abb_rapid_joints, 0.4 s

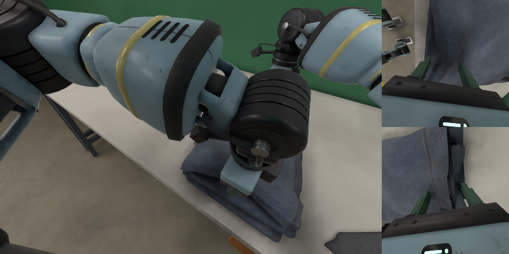R joints 130 11 -90 40 -82 100 -39, 669 -157 925, -9 4 -99, 92 -37 -10, 74. L joints 141 6 -95 111 -87 79 169, 399 -64 915, 20 -9 -97, 88 -43 22, 68. Torso joints 321. Base. Head 10 45. Camera 221 14 1224, 70 12 -71, 17 -98 0
T_ROB_R: MoveAbsJ [130.0,11.2,-89.9,40.0,-81.9,100.1,-38.5], vmax, fine, tool0;
T_ROB_R: g_MoveTo 74.4;
T_ROB_L: MoveAbsJ [141.1,6.4,-94.8,111.2,-86.7,78.6,169.1], vmax, fine, tool0;
T_ROB_L: g_MoveTo 68.0;
Set_torso [321.1];
Set_base [0.0,0.0,0.0];
Set_head [10.0,45.1];

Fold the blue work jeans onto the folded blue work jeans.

T_ROB_R: MoveAbsJ [130.7,11.3,-91.0,40.8,-84.7,96.9,-38.5], vmax, fine, tool0;
T_ROB_R: g_MoveTo 93.3;
T_ROB_L: MoveAbsJ [141.8,7.0,-94.8,114.2,-86.7,78.3,171.6], vmax, fine, tool0;
T_ROB_L: g_MoveTo 87.5;
Set_base [0.0,-0.1,0.0];
Set_head [9.9,45.1];
